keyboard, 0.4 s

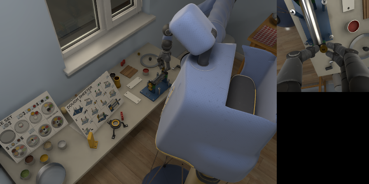R 211 1366 1396, -1 100 0, -49 -1 87, 20, tips 0 -22 177, 15 20 178, -15 20 177. Base. Camera 1523, 0 77 64, 100 0 0

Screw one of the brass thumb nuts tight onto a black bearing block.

> d1 w2 q41 z3 thumb 0 -2 0 index 0 2 0
